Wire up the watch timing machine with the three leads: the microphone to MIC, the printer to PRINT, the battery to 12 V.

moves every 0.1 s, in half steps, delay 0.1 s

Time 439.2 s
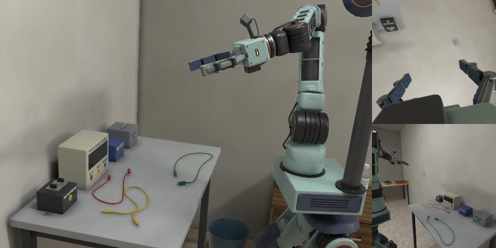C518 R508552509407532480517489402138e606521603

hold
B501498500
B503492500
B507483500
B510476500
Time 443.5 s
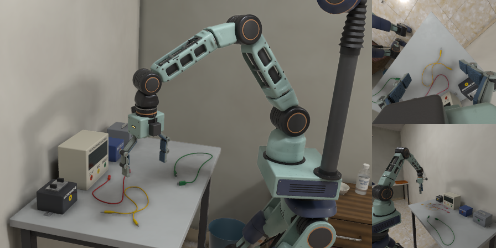C518 R476639545501600507430506429138e544533579

R477542500467526480500e444544551
R477532500469524483500e453542551
R478526502471522487500
R480518505475518489500
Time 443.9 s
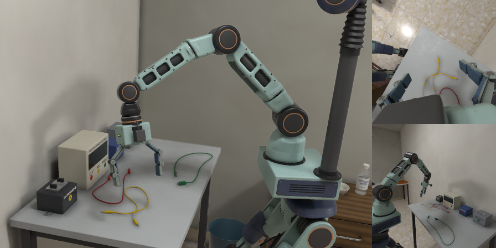C518 R471651545518596477417503445138e531543590

R480512505479516492500
R483508503484512493500
R488506503488510495500
R492504502492506498500
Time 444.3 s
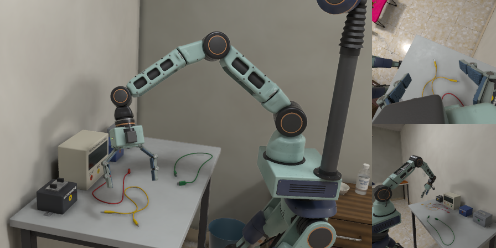C518 R467654546521590461411501454138e526549597

hold
hold
hold
R500500500
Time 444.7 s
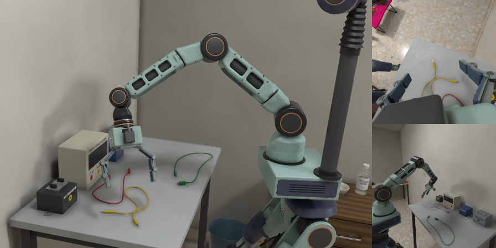C518 R466654547521587456410500457138e525550599

R500500500500500500460
R501516497500500500460
R504536495500500500460
R505556492502500499460
R506566490502502499460
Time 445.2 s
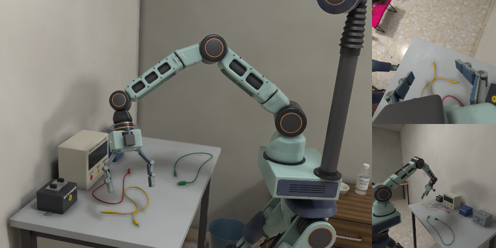C518 R466658546521587456410500457116e524552599

R506562487500502500460
R506550487501500502460
R504534486501500502460
R505526488500500500461
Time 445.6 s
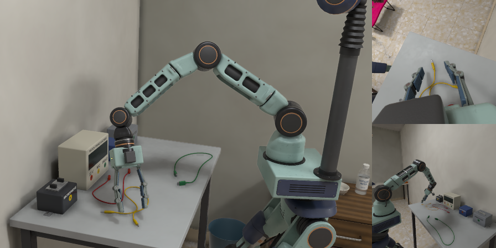C518 R467671543521587456409501458058e519558598

R502516492
R501510495
R501506497
R502504499
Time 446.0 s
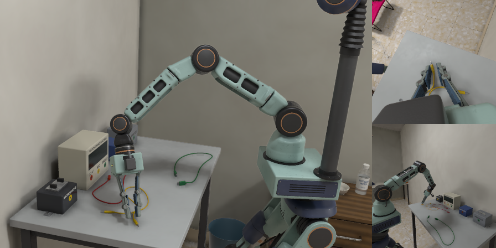C518 R468675541521587456409501458020e518560597

hold
hold
hold
R501500502
R501502506500498500500
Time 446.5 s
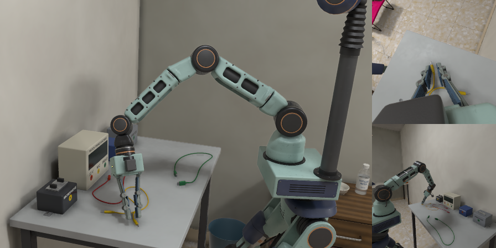C518 R468676541521587456409501458020e518560597

R503504510500496500500
R503504510500494500500
R504504507
R503506505500498500500
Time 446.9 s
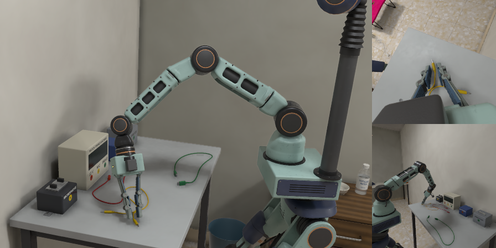C518 R469677543522587457411500455020e518561598

R502508503
R500510500
R501508497
R501506495
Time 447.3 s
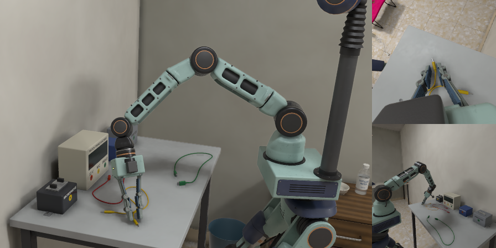C518 R469678544523587457411501454020e517562598

R503506494
R504508491
R502506492
R500500500
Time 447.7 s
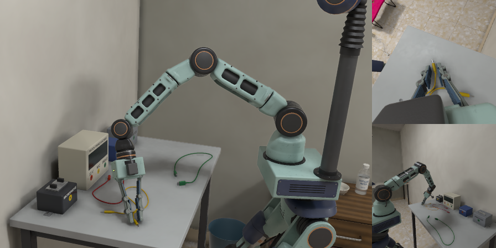C518 R470679542522588457411500454020e517562598

R499500503
hold
hold
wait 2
R500502500499498498480
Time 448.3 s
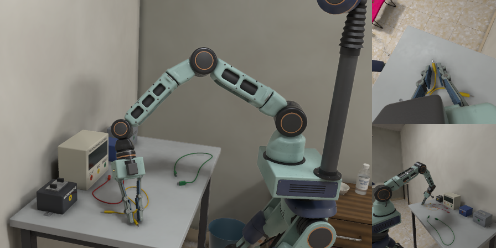C518 R470679542522587457411501454020e517562598

hold
hold
hold
hold
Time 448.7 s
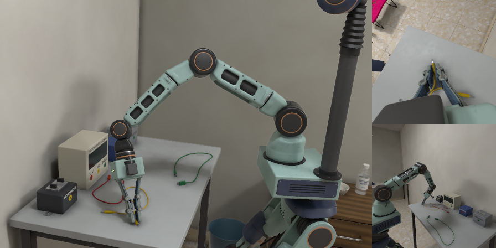C518 R470680542524587457411501454008e516563598

hold
R498476501500506500500
R498452501500516500500
R494448501500532500500
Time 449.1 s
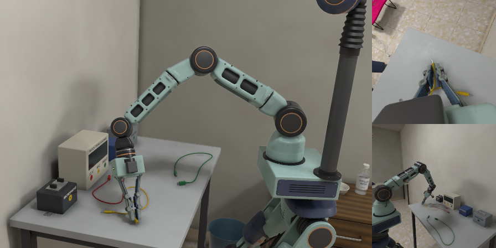C518 R469676542522587456410501457008e517562598

R489460502500546500500
R486470504500554500500
R481474507500556500500
R475480508500556500500
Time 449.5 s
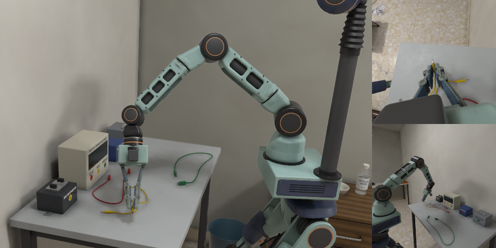C518 R467668543505587451400501492008e525550600

R472486507500554500500
R470490508500556500500
R468494509500556500500
R467496510500556500500
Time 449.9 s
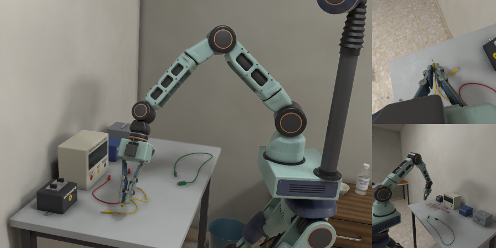C518 R461665545484587454406501534008e531543599

R468498509500554500500
R469498511501556502500
R468498512501556502500
R469498511500556500500
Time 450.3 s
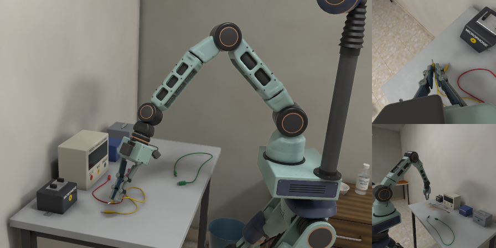C518 R454664547466587465429501570008e534540593

R468500509500556500500
R470502508502556499500
R471502510502556499500
R469502511501556502500
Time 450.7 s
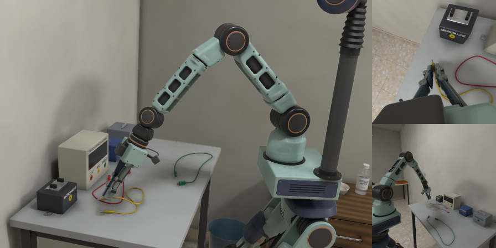C518 R447665550455588482464501593008e537539576

R469504511501556502500
R468506509502556499500
R466508509502552499500e521576374
R460514512501540502500
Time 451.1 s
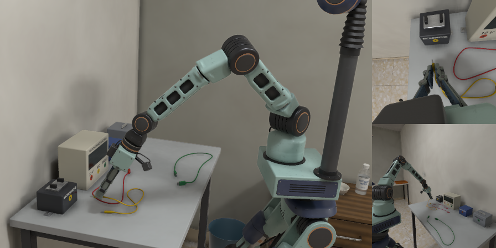C518 R441665552452588500501501600008e542547550

R457520514502524503500
R463520515501512502500
R472516512
R483510507
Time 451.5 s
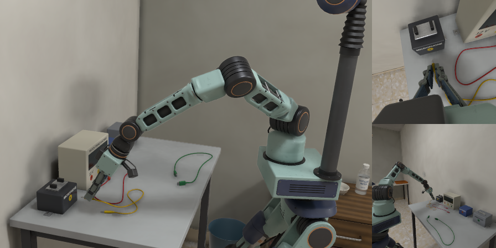C518 R431669555452587511522500597008e540561538

R490508503
R494504501
R497502502
hold
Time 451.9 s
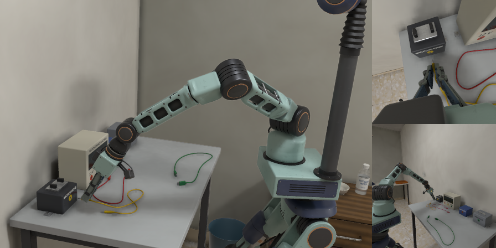C518 R429671556452587511522500598008e537563539

hold
hold
R492502502
R485502502
R483504503
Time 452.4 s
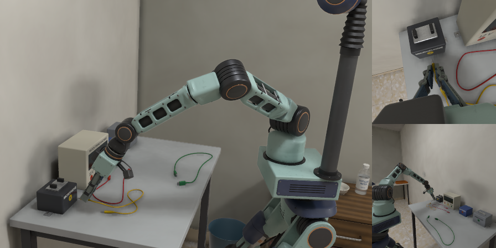C518 R428671556452587511522500598008e536564539

R483502503
R484500505
R486502504
R488502503
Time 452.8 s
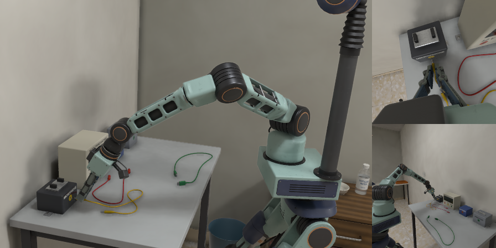C518 R424671557452587511522500598008e534566540

R487500501
R488498503
R488498503
hold
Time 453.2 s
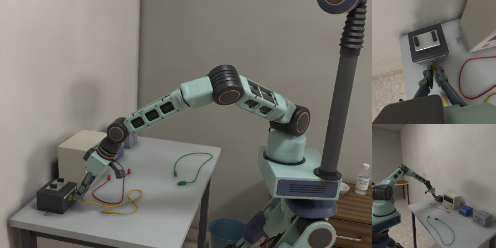C518 R422671557453587511522500598008e532568541

hold
R490500503
R486500504
R484498505
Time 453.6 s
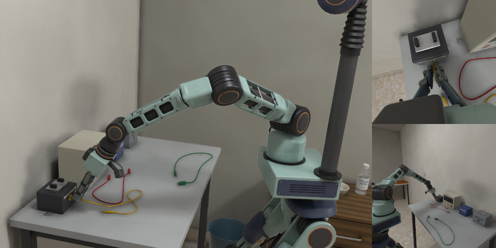C518 R421671558453588511522500598008e532569541

R482498506500500504500
R479498508
R477496509501502506500
R473496509502502508500
